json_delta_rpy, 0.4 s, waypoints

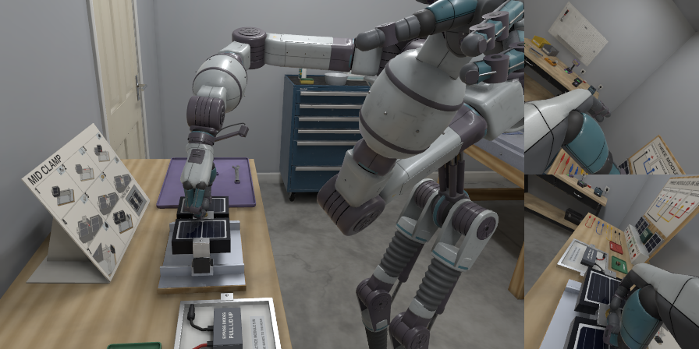R 738 4 134, -1 0 -100, 56 83 0, 0, tips 24 44 133, 28 72 136, 9 54 82. L 637 526 579, 97 7 -24, 7 -100 -1, 119, tips 21 14 152, 30 -130 154, 6 -130 154. Base. Camera 941 859 612, -36 -85 -39, -93 38 3

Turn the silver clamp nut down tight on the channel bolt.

{"right": {"position": {"x": -1.5, "y": -0.1, "z": -0.8}, "rotation": {"roll": -0.1, "pitch": -0.3, "yaw": -25.9}, "thumb": {"thumb_x": 1.0, "thumb_y": 6.9, "thumb_z": -2.9}, "index": {"index_x": 1.0, "index_y": -6.3, "index_z": -3.0}, "middle": {"middle_x": 0.0, "middle_y": 1.1, "middle_z": -2.5}}, "left": {"position": {"x": 0.1, "y": 0.4, "z": 0.4}, "thumb": {"thumb_x": -0.1, "thumb_y": -0.1, "thumb_z": 0.0}, "index": {"index_x": 0.0, "index_y": 0.1, "index_z": 0.0}, "middle": {"middle_x": 0.0, "middle_y": 0.1, "middle_z": 0.0}}, "base": {"forward": 0.0, "left": -0.2, "turn_left": 0.0}}
